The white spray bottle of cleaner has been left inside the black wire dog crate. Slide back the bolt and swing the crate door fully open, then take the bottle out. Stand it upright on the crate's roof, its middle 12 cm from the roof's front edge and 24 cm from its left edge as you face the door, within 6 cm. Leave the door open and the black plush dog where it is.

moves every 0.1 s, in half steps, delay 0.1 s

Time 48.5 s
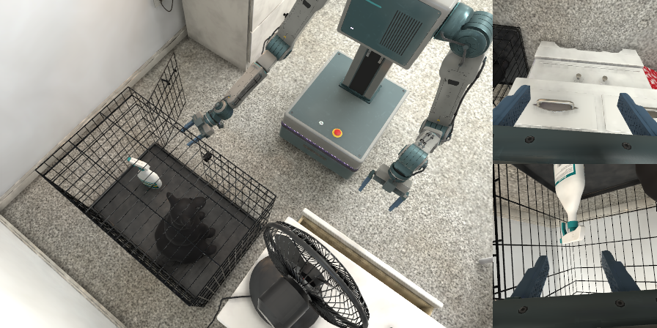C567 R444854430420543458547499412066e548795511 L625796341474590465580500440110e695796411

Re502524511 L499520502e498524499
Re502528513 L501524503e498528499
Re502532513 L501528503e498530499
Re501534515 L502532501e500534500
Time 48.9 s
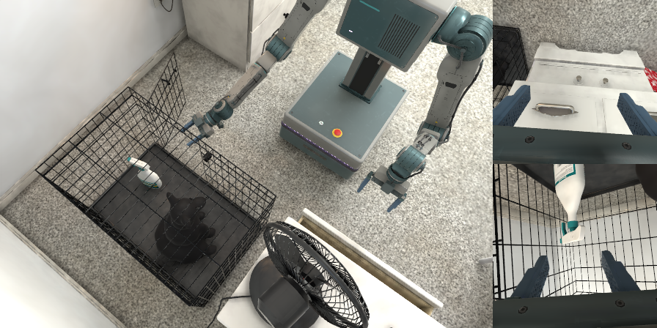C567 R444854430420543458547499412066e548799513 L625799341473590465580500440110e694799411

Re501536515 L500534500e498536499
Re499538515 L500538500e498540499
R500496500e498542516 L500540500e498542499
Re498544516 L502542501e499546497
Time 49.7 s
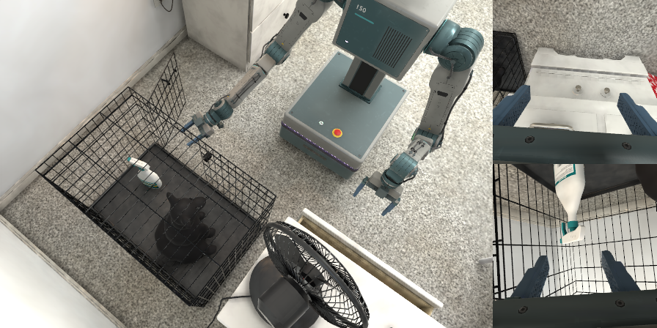C567 R444854430420543458547500412066e548811518 L625812341473590465580500440110e695812411

Re492554516 L500554500e498558499
Re492554516 L502556501e500558500
Re490554516 L502558501e499558502
Re489552513 L501560503e499558502
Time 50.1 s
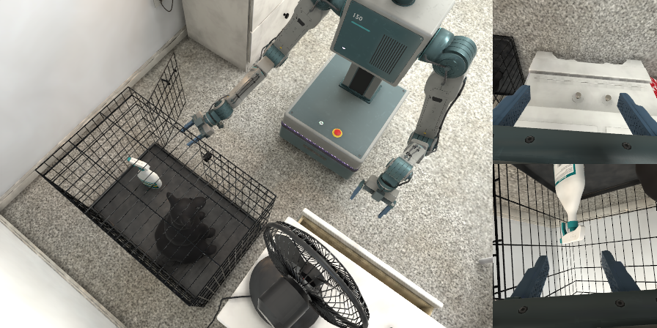C567 R444854430420543458547499412066e547819521 L625821341473590465580500440110e694821411

Re489552513 L499560502e499558504
Re488552511 L499562502e501558504
Re488550511 L500562500e501558504
Re486550510 L500562500e501558504
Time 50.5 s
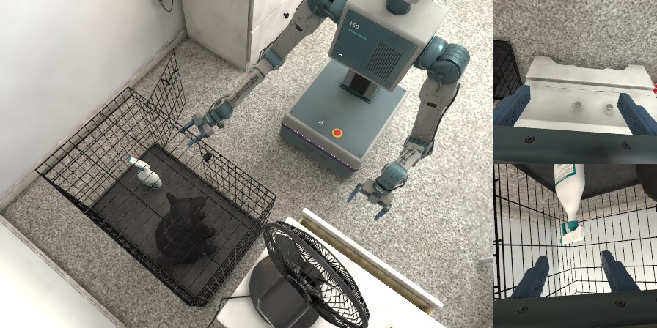C567 R444854430420543458547499412066e545828523 L625831341473590465580501440110e695830412

Re486550510 L502558501e499558502
Re484550509 L502556501e500558500
Re483550507 L502556501e500558500
Re483550507 L500556500e500558500
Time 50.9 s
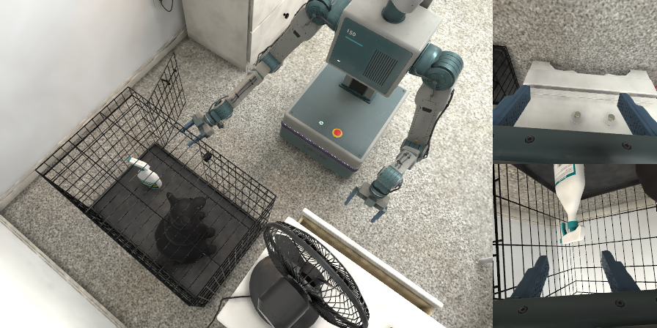C567 R444854430420543458547499412066e543835525 L625841341473590465580500440110e695839412

Re481548506 L500556500e500558500
Re482548504 L500554500e498558499
Re482548504 L500554500e498558499
Re480548503 L500554500e498558499
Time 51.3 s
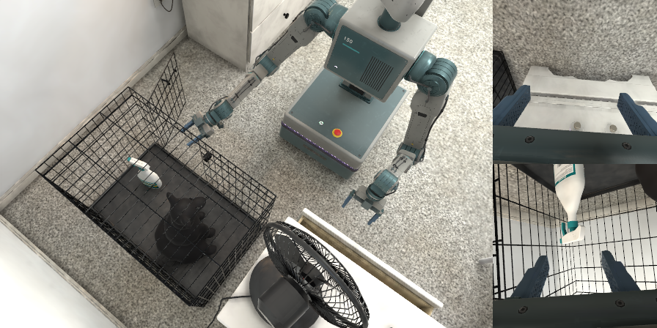C567 R444854430420543458547499412066e540843526 L625850341473590465580500440110e695848412

Re478548503 L502556501e500558500
Re478548501 L502556501e500558500
Re477546500 L502554501e500558500
Re477546500 L500554500e500558500
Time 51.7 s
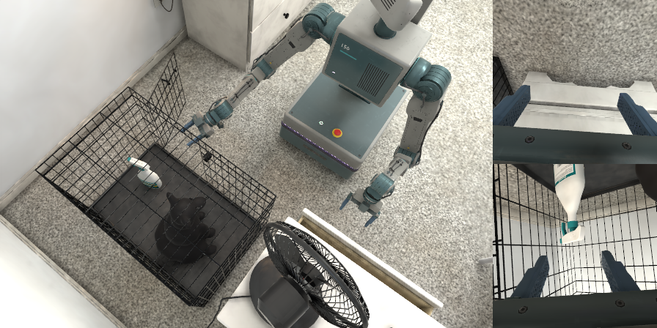C567 R444854430420543458547499412066e537850527 L625859341474590465580500440110e695857412

Re477546500 L500554500e498558499
Re477546498 L500552500e499558497
Re475544498 L500550500e499558497
Re476544496 L500548500e498556495
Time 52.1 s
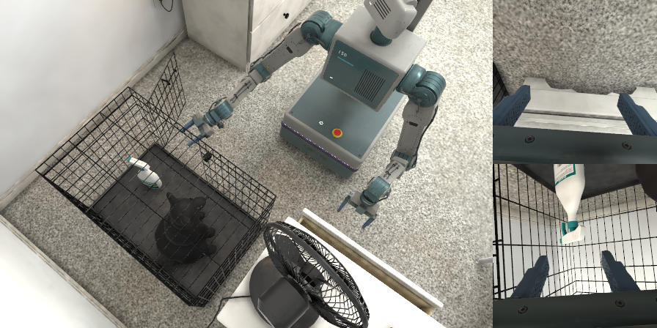C567 R444854430420542458547499412066e533857527 L625868341473590465580500440110e695866412

Re476544496 L500546500e498556495
Re478540497 L500544500e499552496
Re480534495 L500540500e499546497
Re482530496 L502536501e500540500
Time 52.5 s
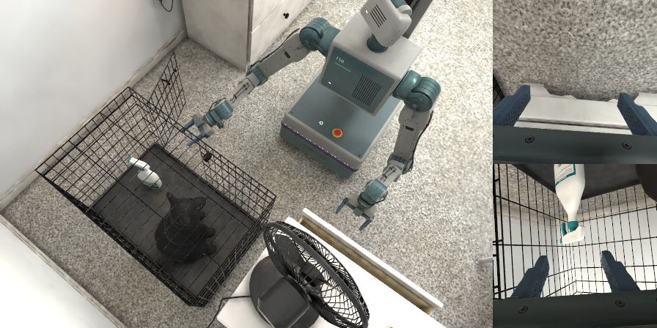C567 R444854430420543458547499412066e529864526 L625875341473590465580500440110e694875411

Re485528495 L502534501e500536500
Re487526495 L502532501e500534500
R502498501e487522495 L500528500e500530500
Re489520496 L500524500e500528500
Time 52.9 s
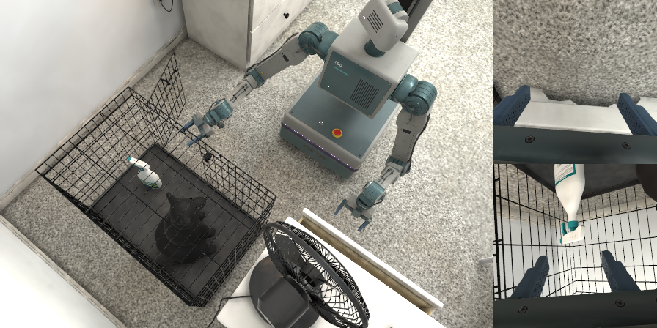C567 R444854430420543458547499412066e526868526 L625881341473590465580500440110e695881411

L500522500e499524502
R500500500 L500518500e499520502
L500514500e499516502
L500510500e499512502
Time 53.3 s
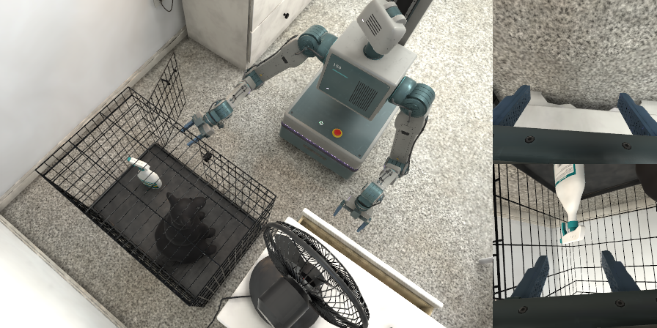C567 R444854430420543458547499412066e525871525 L625884341473590465580500440110e694885411

L500508500e500510500
hold
hold
hold
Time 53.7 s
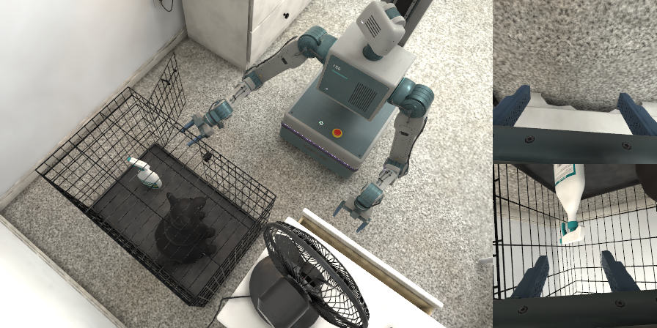C567 R444854430420543458547499412066e524872525 L625886341473590465580500440110e694886411

hold
E501492
E504469
E507435
E511402
E514380
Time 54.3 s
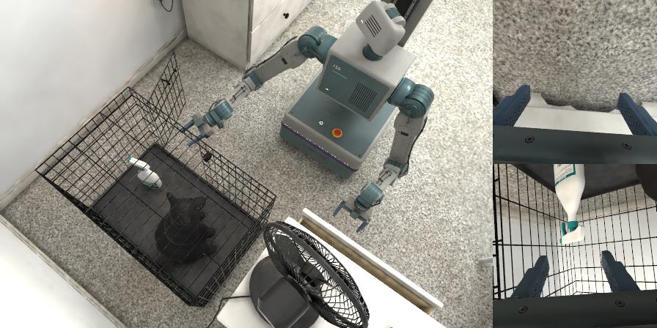C567 R444854430420542458547499412066e524872525 L625886341473590465580500440110e694886411

E515375
E513389
E509420
hold
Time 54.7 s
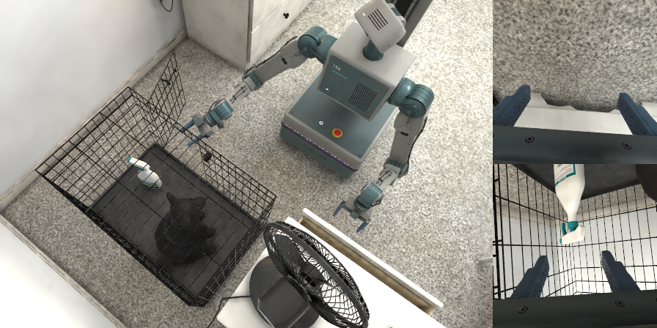C567 R444854430420543458547499412066e524872525 L625886341473590465580500440110e694886411

hold
hold
hold
hold
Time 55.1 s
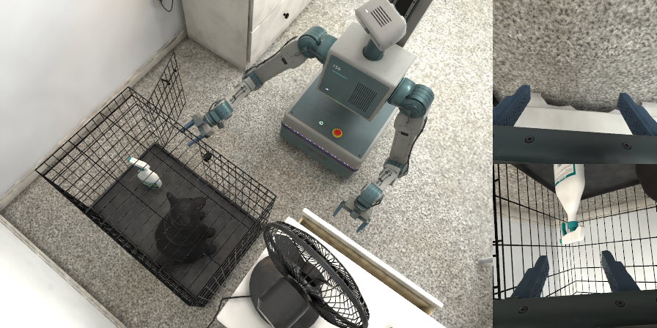C567 R444854430420543458547499412066e524872525 L625886341473590465580500440110e694886411

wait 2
R482508492499500502497
R462520483
R435536469499498502500
R417546460
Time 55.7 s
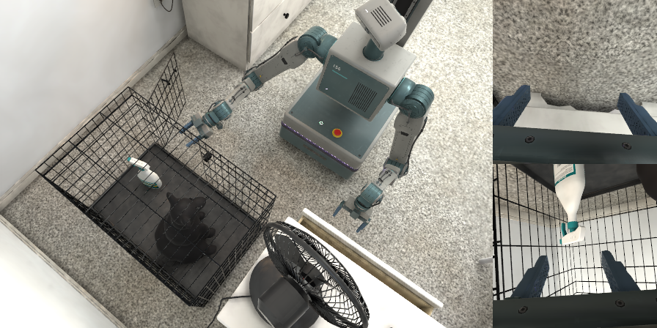C567 R442855429420542457547499412066e524872524 L625886341473590465580500440110e694886411

R407554454501498503493
R400556450498498504489
R398558450498498504500
R396558449498496504496
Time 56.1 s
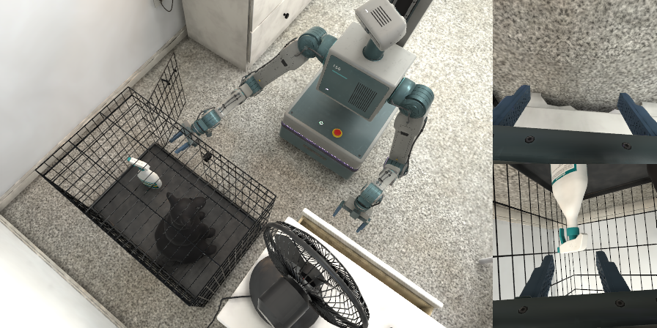C567 R428863423420541457548500412052e522872514 L625886341474590465580500440110e694886411

R400558450
R404554455498498504500
R419546461
R437536469
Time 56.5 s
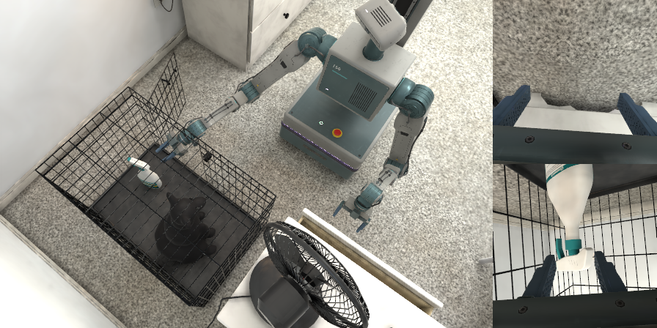C567 R412873415420540455549500413048e518868502 L625886341474590465580500440110e694886411

R461520480
hold
hold
hold
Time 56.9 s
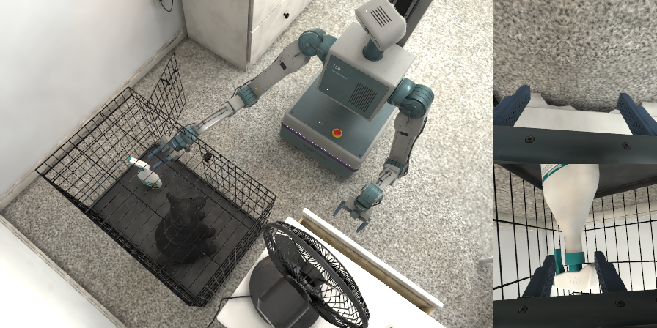C567 R404878411420539455549500413048e516865495 L625886341474590465580500440110e694886411

hold
hold
R487504494
R475510487
R465514480
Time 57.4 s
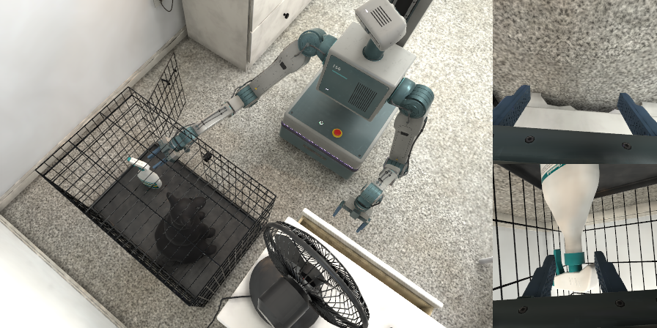C567 R403878411420539455549500413048e515865494 L625886341473590465580500440110e694886411

R462514478
R462514478
R462516478
R464514477
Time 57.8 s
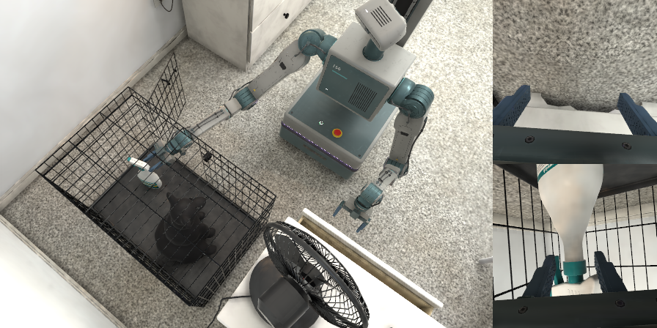C567 R397881407420539455549500413048e513860488 L625886341474590465580500440110e694886411

R465514480
R476508485
hold
hold
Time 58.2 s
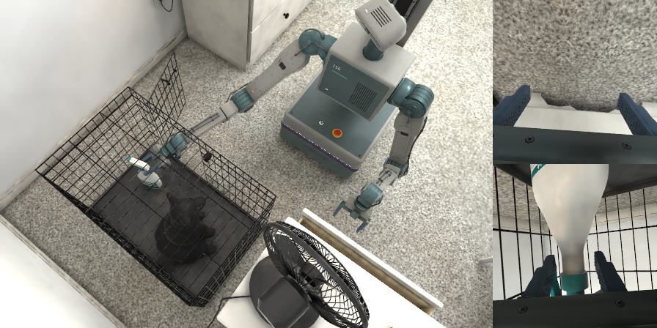C567 R392884404420539455549500413048e509854481 L625886341473590465580500440110e694886411

hold
hold
R500496500502498501460
R500496500500498500460
R499496502500500500460
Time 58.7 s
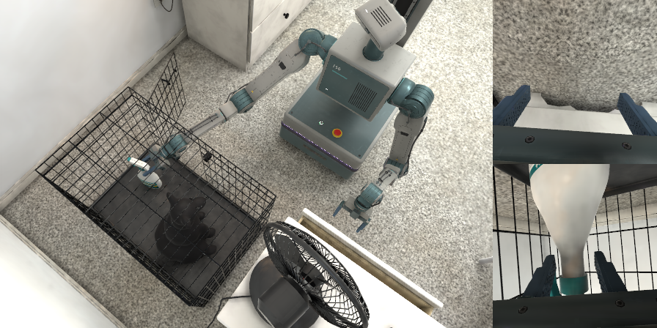C567 R391884404420539455549500413048e509853480 L625886341473590465580500440110e694886411

hold
hold
R502496501500500500466
hold
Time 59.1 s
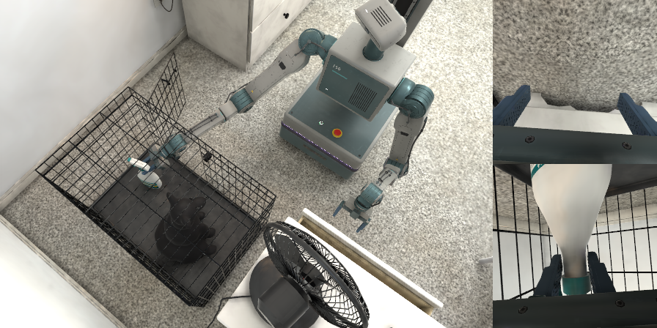C567 R391884404420539455549500413032e509853480 L625886341473590465580500440110e694886411

hold
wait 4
R509478504
R520458509
R539440520
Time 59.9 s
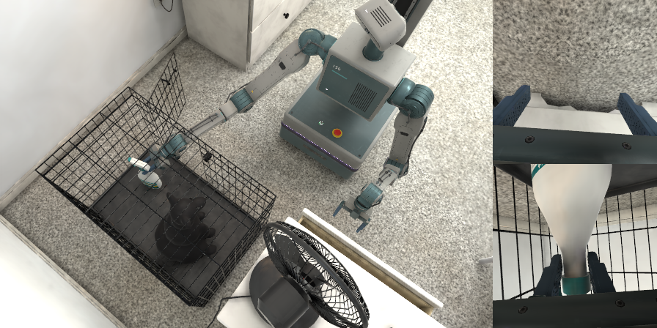C567 R392884404420540455549500413032e509853481 L625886341474590465580500440110e694886411

R558426528 L502496501
R583432540
R602446546
R613454551
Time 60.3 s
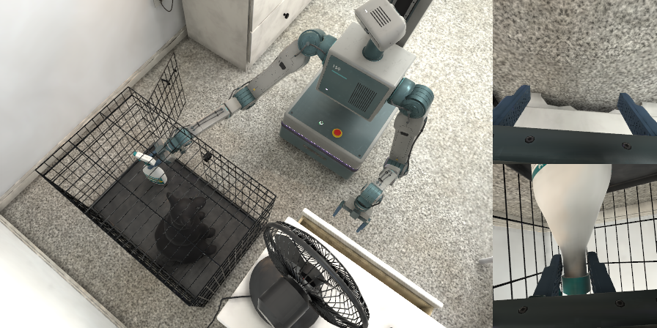C567 R401875409420540455549500413032e513861489 L625886341474590465580500440110e695886411

R617460553
R615464552
R609466549
R595470543
